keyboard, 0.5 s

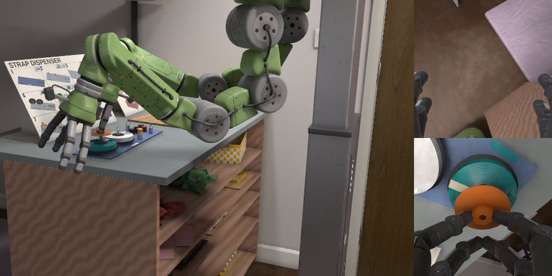R -348 359 1551, -34 94 -7, 20 0 -98, 21, tips 19 -18 146, 18 18 146, -18 5 146, -18 -7 146. L -323 317 1072, -38 91 -17, -56 -8 82, 126, tips 18 74 147, 18 -74 147, -18 -74 147, -18 74 147. Base. Camera 449, 1 24 97, 100 -3 0

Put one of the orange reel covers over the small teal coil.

R> f9 x15
